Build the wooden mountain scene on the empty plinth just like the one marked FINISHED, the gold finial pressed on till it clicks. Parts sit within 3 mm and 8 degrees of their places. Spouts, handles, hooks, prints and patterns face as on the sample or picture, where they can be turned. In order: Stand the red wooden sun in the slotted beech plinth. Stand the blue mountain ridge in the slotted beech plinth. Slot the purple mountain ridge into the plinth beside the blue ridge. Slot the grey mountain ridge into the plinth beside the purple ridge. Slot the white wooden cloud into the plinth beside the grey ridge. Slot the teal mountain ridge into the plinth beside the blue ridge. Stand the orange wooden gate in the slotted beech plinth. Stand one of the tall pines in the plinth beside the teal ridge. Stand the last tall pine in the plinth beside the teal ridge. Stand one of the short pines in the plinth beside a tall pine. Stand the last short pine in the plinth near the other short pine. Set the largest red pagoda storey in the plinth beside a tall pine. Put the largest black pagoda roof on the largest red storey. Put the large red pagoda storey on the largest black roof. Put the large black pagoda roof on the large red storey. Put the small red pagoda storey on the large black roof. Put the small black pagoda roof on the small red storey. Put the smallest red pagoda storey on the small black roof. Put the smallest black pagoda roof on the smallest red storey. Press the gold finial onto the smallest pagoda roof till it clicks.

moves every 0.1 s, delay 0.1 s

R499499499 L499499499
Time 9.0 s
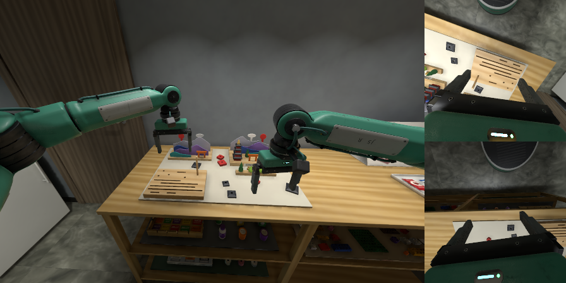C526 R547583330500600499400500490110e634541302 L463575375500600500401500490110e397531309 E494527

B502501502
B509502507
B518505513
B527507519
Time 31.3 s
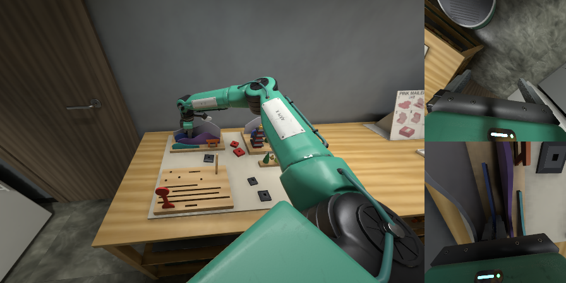C539 R470631414500600499508499400006e543546366 L372581255500600500417500444110e352547166 E466539

hold
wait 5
R501494499
R501487499
R501480499e498489498
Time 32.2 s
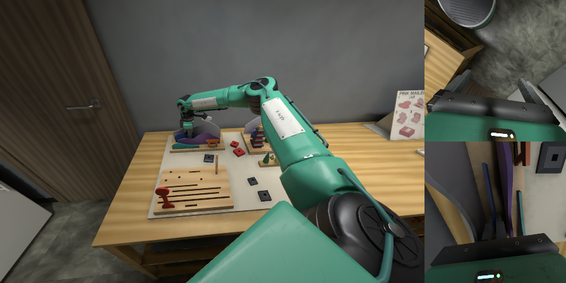C539 R470629414501600499508499400006e544545366 L372581255500600500417500444110e352547166 E466539

R501473499500499500500
R501464497500497500500
R502455495500495500500
R504450490500489500500
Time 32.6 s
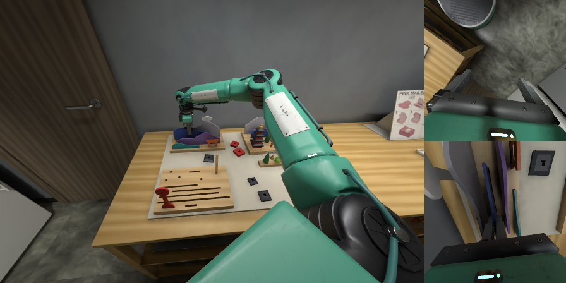C539 R470616413500600499511499401006e546537364 L372581255500600500417500444110e352547166 E466539

R505451484500483500500
R506457479500477499500
R507466475500473499500
R507476474500472500500
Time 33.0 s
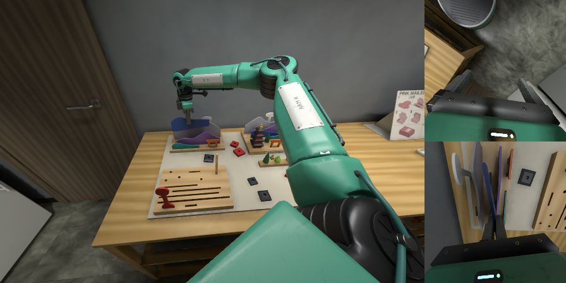C539 R472597406501600500539499408006e553528362 L372581255500600500417500444110e352547166 E466539

R507483474500472500500
R507488474500471499500
R507491474500471499500e512495497
R507495474500472500500e512496497
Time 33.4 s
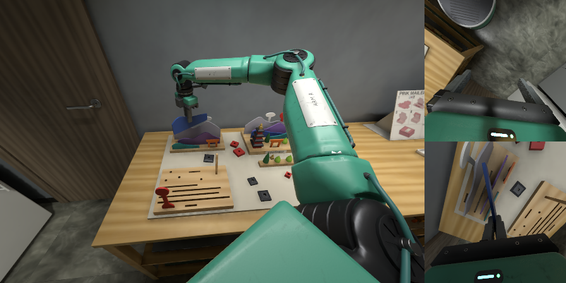C539 R474590395501600501574500433006e560526360 L372581255500600500417500444110e352547166 E466539

R507498474500472500500
R507500474500472500500
R507501474500471500500
R507503474500471499500
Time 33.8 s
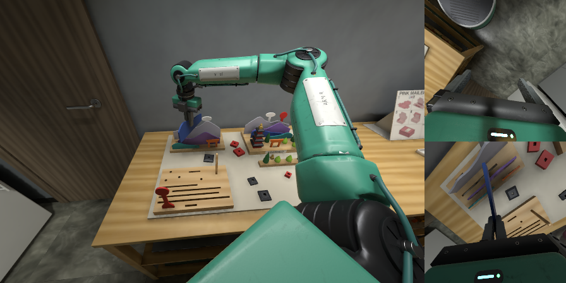C539 R477589384501600502596500471006e567526359 L372581255500600500417500444110e352547166 E466539

R507505474500472499500
R507506474500472500500
R507507474500471500500e510503499
R507508474500471500500
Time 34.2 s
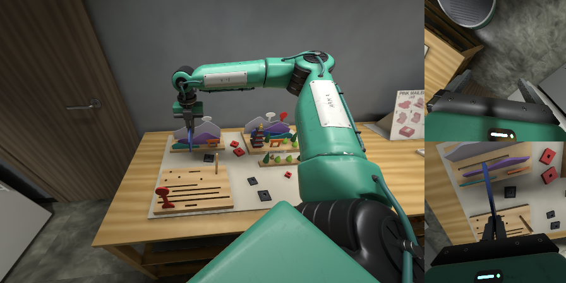C539 R479592372500600503599500514006e572528359 L372581255500600500417500444110e352547166 E466539

R506509474500472500500
R506511474500472500500
R506511474500472501500
R506512473500471501500
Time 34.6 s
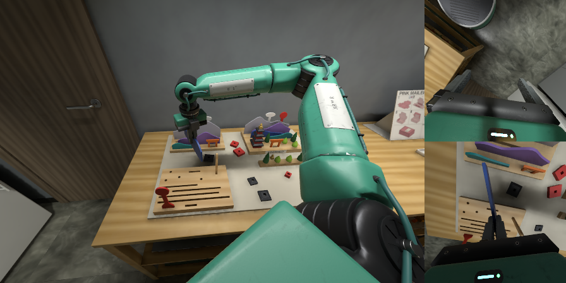C539 R482596361499600503583500555006e575531359 L372581255500600500417500444110e352547166 E466539

R507514473500471500500e504506501
R507515473500471500500e502506501
R506516473500472500500e502508502
R506518474499472500500e501510503
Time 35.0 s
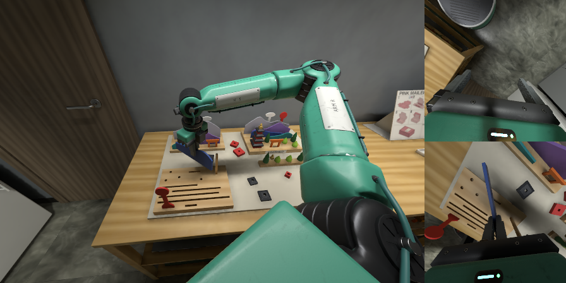C539 R484603350497600502552500586006e577534360 L372581255500600500417500444110e352547167 E466539

R507519474499472500500e501510503
R507520475500473501500e499508502
R506522476500475501500
R505522480500479500500
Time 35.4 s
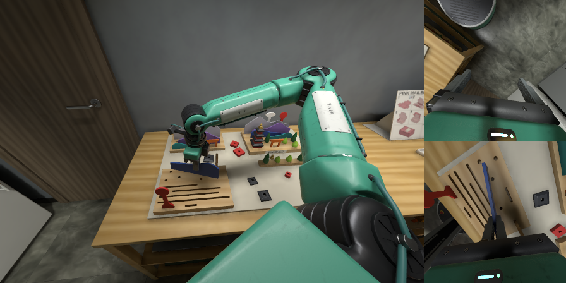C539 R487612338496600500512500599006e577538361 L372581255500600500417500444110e352547167 E466539

R504520485500485500500
R503515491500491501500
R502510496500496500500
R501505499
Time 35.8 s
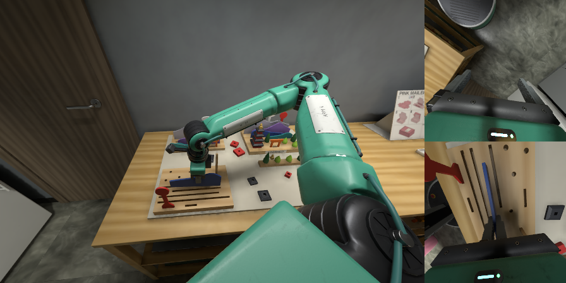C539 R488620333495600499492500600006e575541362 L372581255500600500417500444110e352547167 E466539

R501501499500500500500
hold
hold
hold
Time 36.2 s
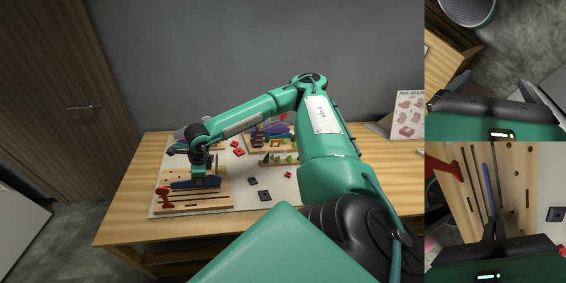C539 R488620333496600499492500600006e575542362 L372581255500600500417500444110e352547167 E466539

R500501500
R500502499
R500503499
R501503499
R501503499
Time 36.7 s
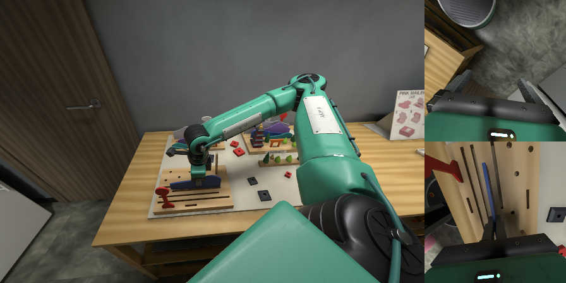C539 R488622333496600499492500600006e575542362 L372581255500600500417500444110e352547167 E466539

R501502499
R501501500
hold
hold
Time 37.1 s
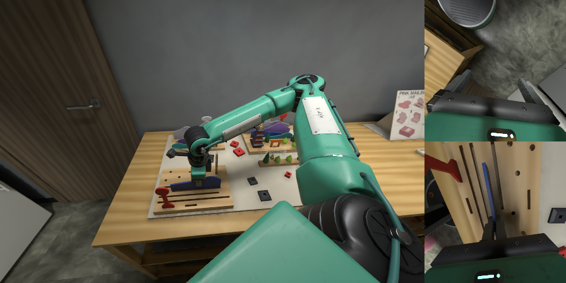C539 R488623333496600499492501600006e575543363 L372581255500600500417500444110e352547167 E466539

hold
R501500499
R502501499
R503502500
R504502500
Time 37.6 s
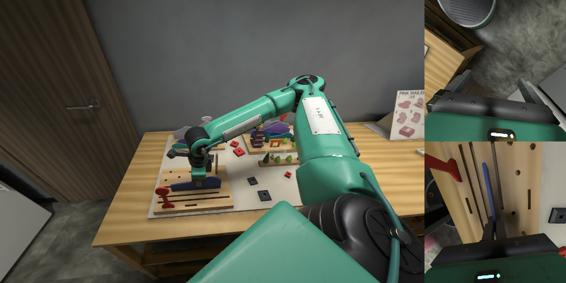C539 R488624333496600499492500600006e575543363 L372581255500600500417500444110e352547167 E466539

R503502500
R501504500500500498500
R501506499
R501506499500500498500
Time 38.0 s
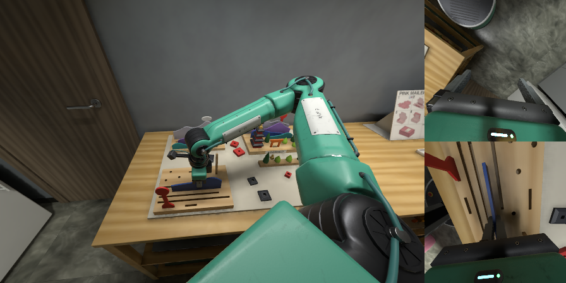C539 R489625333497600499492501600006e574544363 L372581255500600500417500444110e352547167 E466539

R501505500500500498500
R500504500500500498500
R500504499
hold
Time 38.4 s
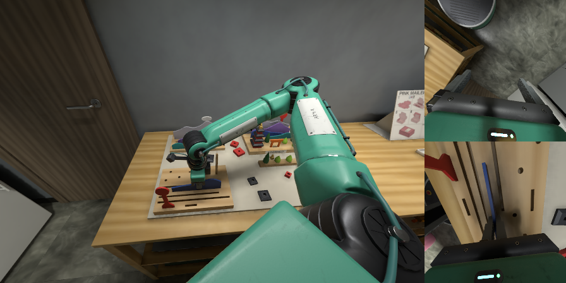C539 R488628333500600499492501600006e571545364 L372581255500600500417500444110e352547167 E466539

R501500499
R501500500
hold
R501500500500500500510
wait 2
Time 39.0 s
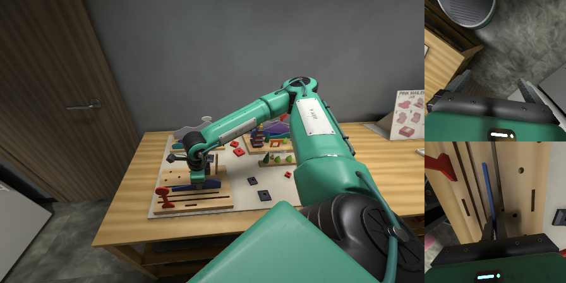C539 R488628333500600499492501600016e571545364 L372581255500600500417500444110e352547167 E466539

hold
hold
hold
hold
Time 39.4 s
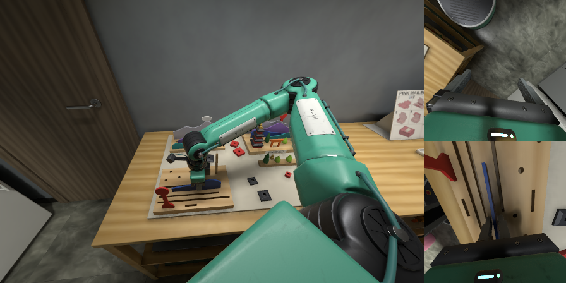C539 R488628333500600499492501600016e571545364 L372581255500600500417500444110e352547167 E466539

R501493499
R501487499e499492498
R501480499e501487497
R501475500
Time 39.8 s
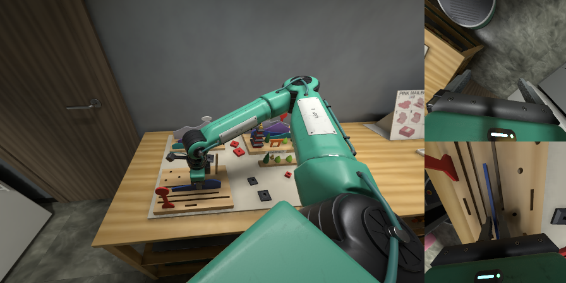C539 R488625333500600499492501600016e572542363 L372581255500600500417500444110e352547166 E466539

R500472505500506500500
R500474511500513500500
R500480517500520500500
R500486522500526500500
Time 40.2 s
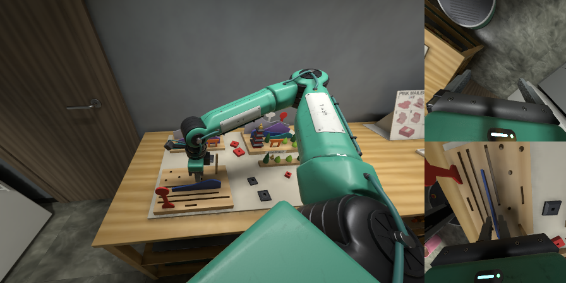C539 R488614336500600499505501600016e576538361 L372581255500600500417500444110e352547167 E466539

R500490524500529499500e504495498
R500492524500530500500e503496498
R499493524500529500500e502498499
R500494524501529500500e501498499
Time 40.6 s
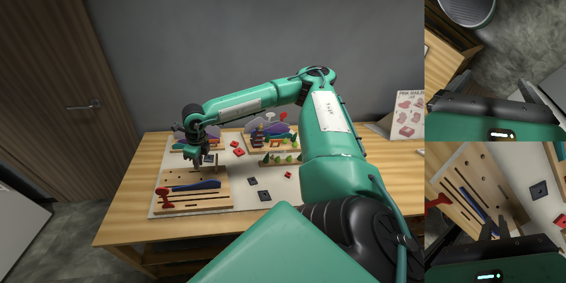C539 R488610346500600499547501588016e578537360 L372581255500600500417500444110e352547167 E466539

R500496524501529500500e500498499
R500496523500529500500e499497499
R500496523500529500500
R499496524501529500500
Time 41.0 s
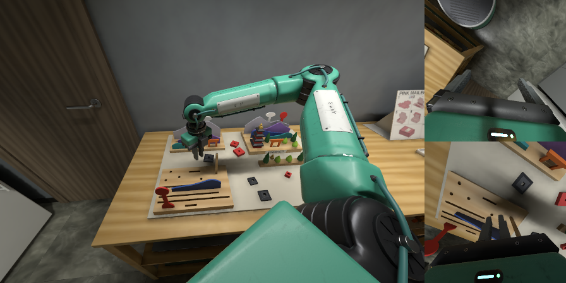C539 R487608357500600499581501559016e578535360 L372581255500600500417500444110e352547166 E466539

R499497524501529500500
R500497524500529500500
R500497524500529500500
R500498523500529500500
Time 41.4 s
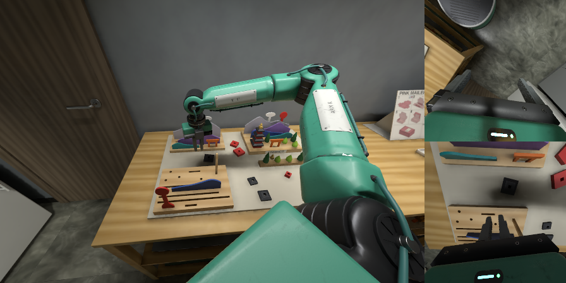C539 R486606368500600499598500518016e577535360 L372581255500600500417500444110e352547166 E466539

R500498523501529500500e494496501
R500498524501529500500e493495501
R499498523501528500500e492499502
R499500524500529500500e491500502
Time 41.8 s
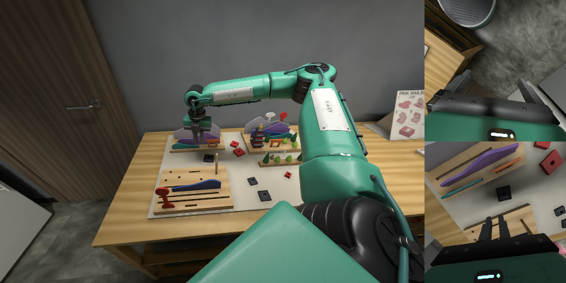C539 R486606379500600499597500474016e575534360 L372581255500600500417500444110e352547166 E466539

R500500524500529500500e491499502
R500500523500529500500e491499502
R500500523501529500500
R499501523501529500500
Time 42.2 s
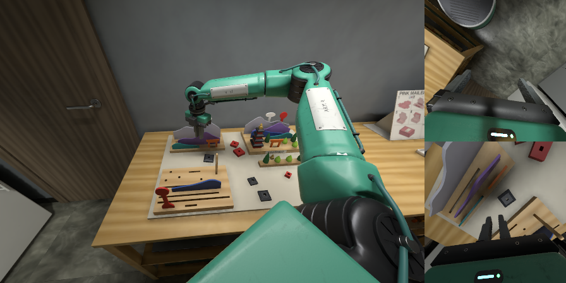C539 R485607389500600499576499435016e571534361 L372581255500600500417500444110e352547166 E466539

R499502523500529500500
R500503523500529500500
R500504522501528500500
R500505521501526500500
